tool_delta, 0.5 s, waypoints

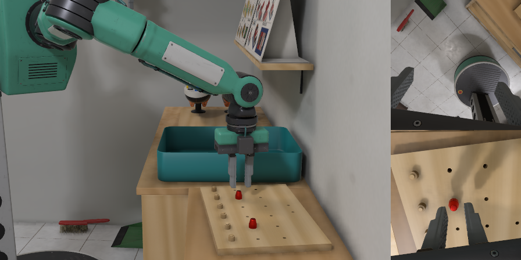R 100 377 1022, 0 100 0, 99 0 15, 23. L -298 -7 2096, 0 100 0, 55 0 -84, 110. Base. Camera 431, 0 24 97, 100 0 0

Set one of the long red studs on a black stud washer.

R499496526500500500500 L500500500500500500500 B500500500
